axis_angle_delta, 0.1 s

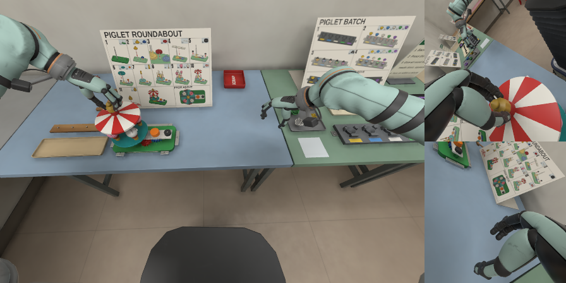R 514 -196 122, 0 0 -100, 70 71 0, 51, tips 13 8 105, 20 71 105, 5 71 106. L 504 318 188, 0 0 -100, -3 100 0, 20, tips 13 -23 104, 20 -55 105, 5 -55 105. Base. Head 1 46. Camera 172 3 516, 54 1 -84, 2 -100 0

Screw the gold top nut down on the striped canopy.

right position: 0.0 0.0 0.0; rotation: 1.00 -0.06 0.03 0.1; gripper: 5.0; thumb: -0.1 0.0 0.0; index: 0.0 0.0 0.0; middle: 0.0 0.0 0.0
left position: -0.1 -0.1 -0.1; rotation: 0.04 0.01 1.00 13.0; gripper: 1.9; thumb: 0.0 0.1 0.0; index: 0.0 -0.1 0.0; middle: 0.0 -0.1 0.0
